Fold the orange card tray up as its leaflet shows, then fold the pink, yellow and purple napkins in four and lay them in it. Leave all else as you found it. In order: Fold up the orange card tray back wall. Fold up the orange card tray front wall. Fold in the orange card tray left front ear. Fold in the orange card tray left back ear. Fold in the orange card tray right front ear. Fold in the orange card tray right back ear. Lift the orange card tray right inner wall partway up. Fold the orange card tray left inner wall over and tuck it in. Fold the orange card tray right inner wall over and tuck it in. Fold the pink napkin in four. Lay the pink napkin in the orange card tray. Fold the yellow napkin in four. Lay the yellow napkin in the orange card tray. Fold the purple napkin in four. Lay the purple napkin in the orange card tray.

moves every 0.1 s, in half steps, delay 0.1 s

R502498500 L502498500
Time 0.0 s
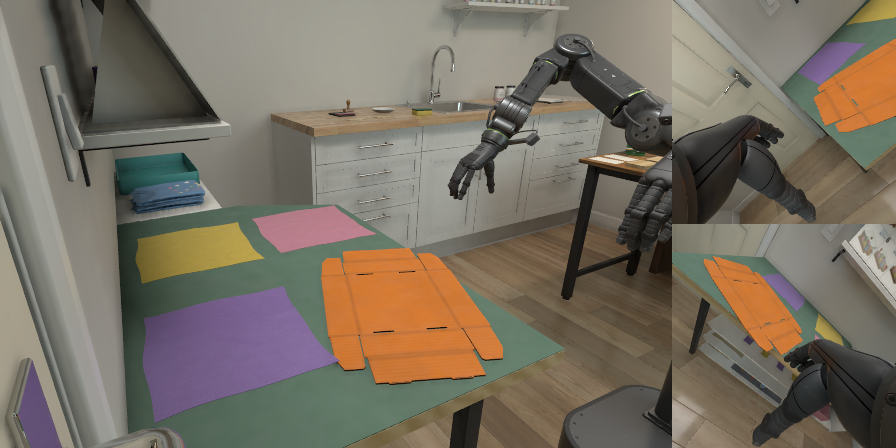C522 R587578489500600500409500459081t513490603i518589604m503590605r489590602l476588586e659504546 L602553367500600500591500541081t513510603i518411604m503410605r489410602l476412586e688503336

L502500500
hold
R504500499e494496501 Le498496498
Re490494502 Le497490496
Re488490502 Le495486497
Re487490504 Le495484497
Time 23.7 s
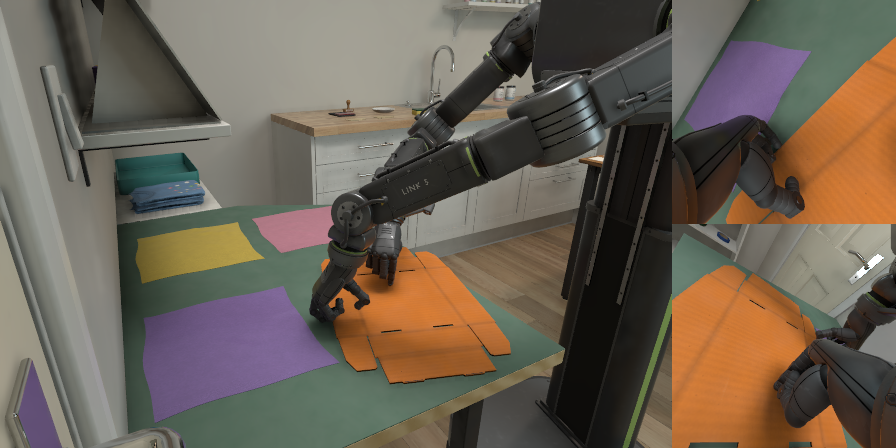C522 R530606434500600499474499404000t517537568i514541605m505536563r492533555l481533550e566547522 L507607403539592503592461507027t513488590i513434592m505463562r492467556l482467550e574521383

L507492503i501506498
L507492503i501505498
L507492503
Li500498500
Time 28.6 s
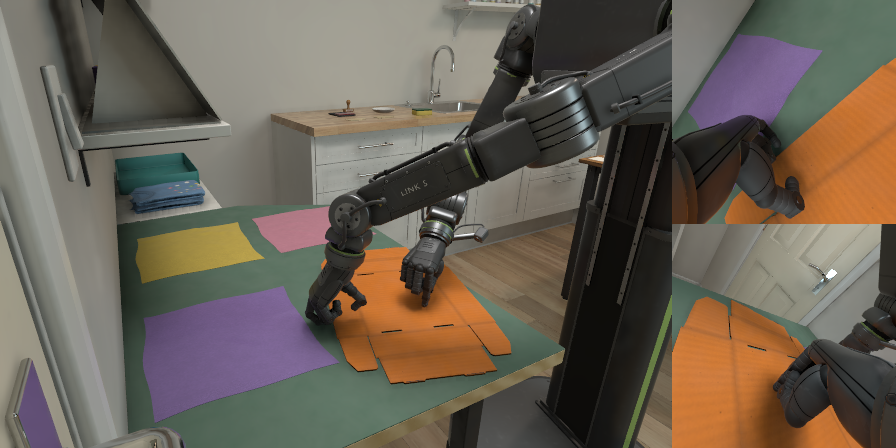C522 R543607414487597478450474418000t517537567i515539604m505536563r492533555l481533550e589562512 L506608403539592506591461514028t513488590i513432592m505463562r492467556l482467550e574523386

Li500501500
R502512502i499502501
hold
R502512500
Ri499503501
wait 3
R502510502 L504500499
L506500499
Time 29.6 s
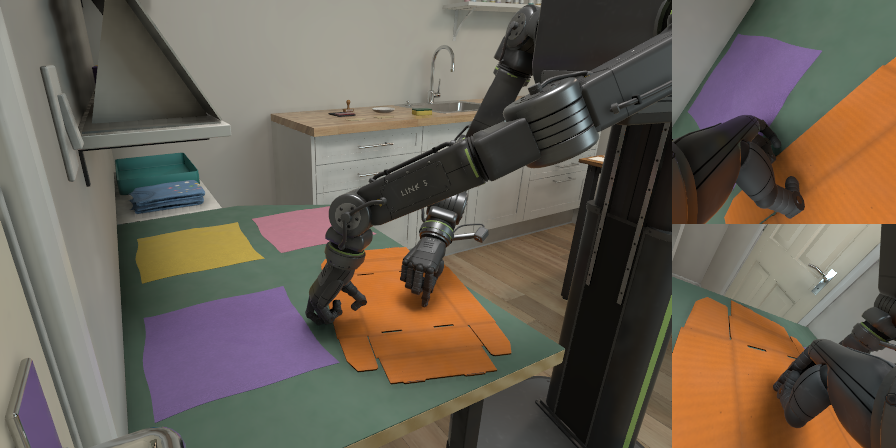C522 R544607414487597477450474418000t517537567i515539604m505536563r492533555l481533550e589562512 L506608403539592506591461514028t513488590i513433592m505463562r492467556l482467550e574523387

L506498501
Ri499503501 L506498501
L506498501
L508500501
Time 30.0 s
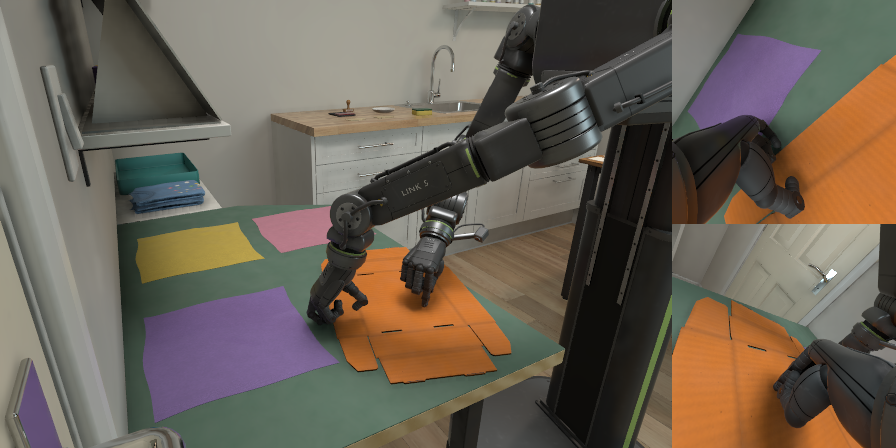C522 R544607414487597478450474418000t517537568i514540604m505536563r492533555l481533550e589562512 L506608403539592506591461514028t513488590i513433592m505463562r492467556l482467550e574522385

Ri499504501 L508500501
hold
L506498501
L506498501
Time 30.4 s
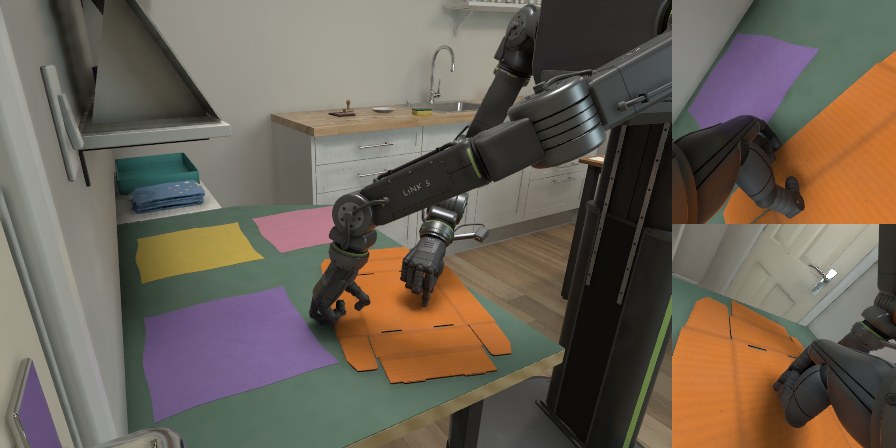C522 R544607414487597478450474418000t517537567i514540604m505536563r492533555l481533550e589562512 L507608403539592506591461514028t513488590i513433592m505463562r492467556l482467550e575522384

Ri499505501 L508498501
R502512500
L508500501
Ri499505501 L508500501
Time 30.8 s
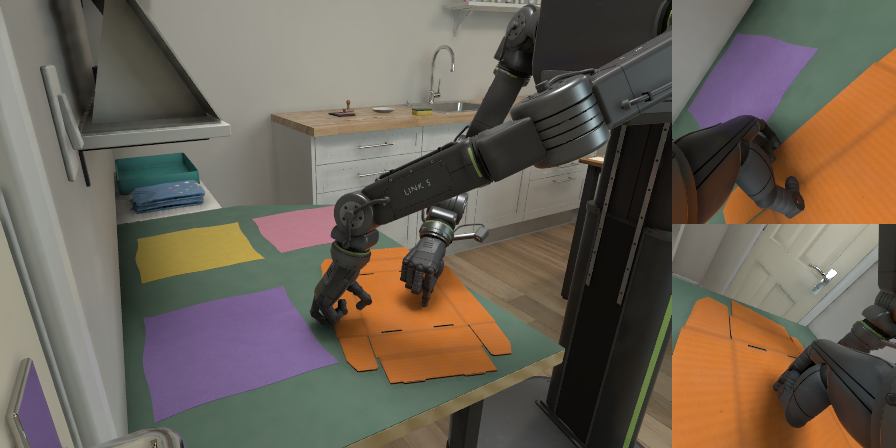C522 R544607414487597478450474418000t517537567i515539604m505536563r492533555l481533550e589562512 L508608403539592506591461514028t513488590i513431592m505463562r492467556l482467550e575522382

L508500501i501503499
L508500501i501505499
L510500500
L510500500i501507499
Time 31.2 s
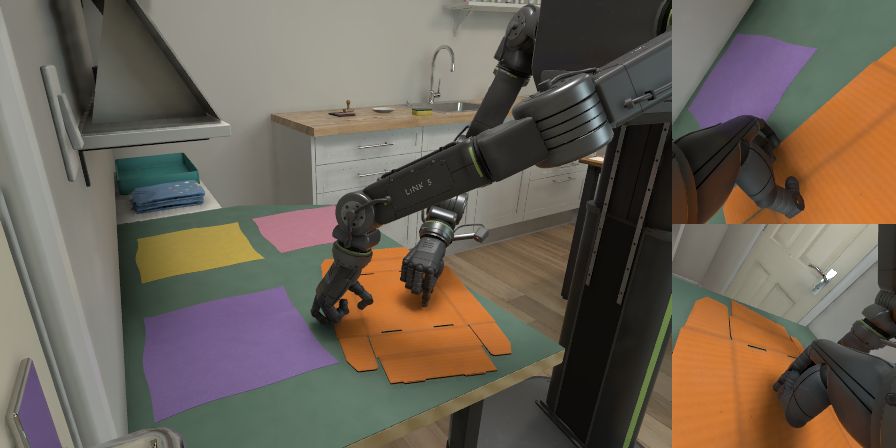C522 R544607414487597477450474418000t517537567i515539604m505536563r492533555l481533550e589562512 L508608403538592506591461514029t513488590i513429591m505463562r492467556l482467550e575521381

R502510502 L502498500500500500500
L500500500i501510499
hold
Li501510499
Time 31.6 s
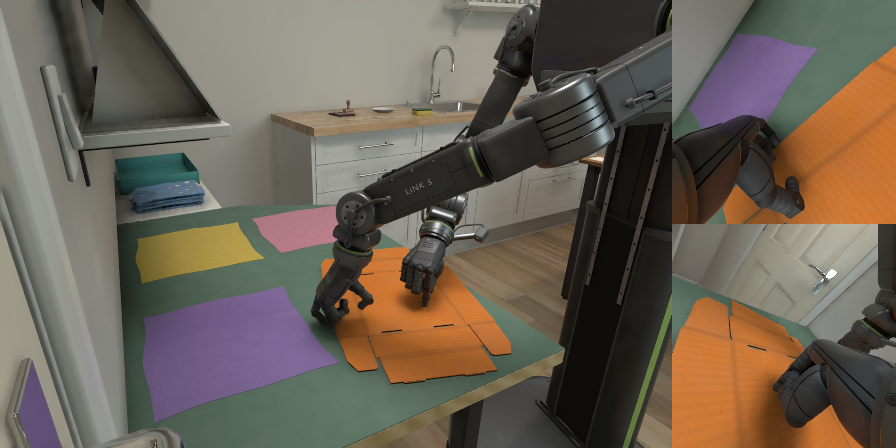C522 R544607414487597478450474418000t517537568i515539604m505536563r492533555l481533550e589562512 L508607403538592506591461514029t513488590i513430591m505463562r492467556l482467550e575521381

Ri499506501
hold
L506500501i501510499
hold
L506498501i501511498
Ri499507501 L506496501
hold
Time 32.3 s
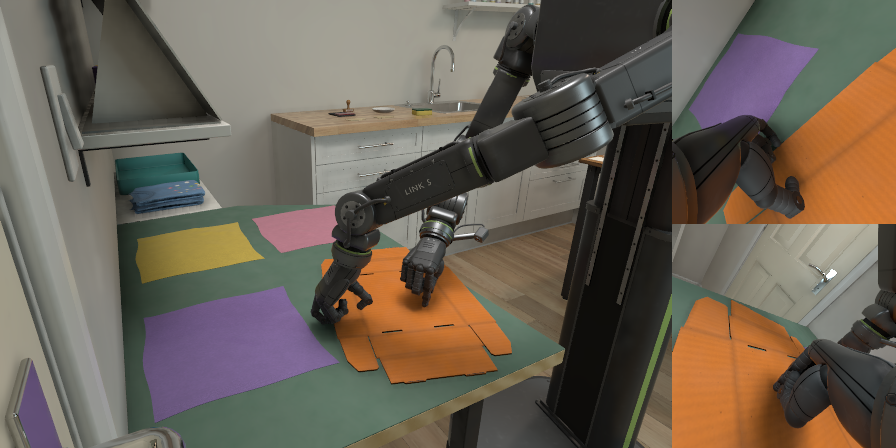C522 R544607414487597478450474418000t517537568i515539604m505536563r492533555l481533550e589562512 L508607403538592506591461514028t513488590i513432592m505463562r492467556l482467550e575521381

Ri499508502 L506496501i501511498
L506494501
Ri498509502
Ri498509502 L506494501i501511497
